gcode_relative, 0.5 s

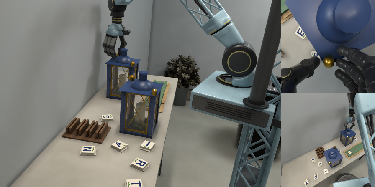R 780 -135 237, 0 0 -100, 23 97 0, 34, tips 0 -30 176, 30 27 178, 0 28 178, -30 28 178. Camera -131 1209 651, 44 -81 -38, -87 -50 7

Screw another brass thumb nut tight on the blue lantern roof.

G91 G1 X0.0 Y0.0 Z0.0 A0.0 B0.0 C0.6 S24.2
M100 (thumb) 0.0 4.9 0.0
M100 (index) 0.0 -4.5 -0.2
M100 (middle) 0.0 -6.1 0.1
M100 (ring) 0.0 -4.4 -0.1
